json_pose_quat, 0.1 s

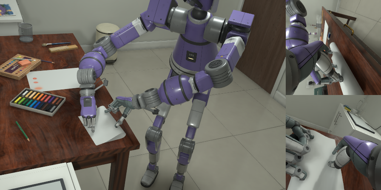R 557 -273 15, -7 12 -99, 90 44 -1, 17, tips 15 24 124, 15 69 125, 6 44 75, -10 40 66. L 492 -217 44, 53 -46 -71, 65 76 -1, 66, tips 18 8 123, 15 -102 125, 6 -44 74, -10 -40 66. Camera 1600 241 941, -81 -24 -53, -36 92 13
{"right": {"position": [0.557, -0.273, 0.015], "rotation": [0.062, -0.529, -0.846, -0.035], "gripper": 0.017, "thumb": [0.015, 0.024, 0.124], "index": [0.015, 0.069, 0.125], "middle": [0.006, 0.044, 0.075], "ring": [-0.010, 0.040, 0.066]}, "left": {"position": [0.492, -0.217, 0.044], "rotation": [0.356, 0.318, 0.868, -0.134], "gripper": 0.066, "thumb": [0.018, 0.008, 0.123], "index": [0.015, -0.102, 0.125], "middle": [0.006, -0.044, 0.074], "ring": [-0.010, -0.040, 0.066]}}

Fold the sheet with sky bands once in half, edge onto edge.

{"right": {"position": [0.556, -0.273, 0.012], "rotation": [0.063, -0.529, -0.846, -0.034], "gripper": 0.019, "thumb": [0.015, 0.024, 0.125], "index": [0.014, 0.071, 0.126]}, "left": {"position": [0.492, -0.217, 0.043], "rotation": [0.356, 0.319, 0.868, -0.134], "thumb": [0.018, 0.009, 0.122], "index": [0.015, -0.105, 0.123], "middle": [0.006, -0.043, 0.075]}}
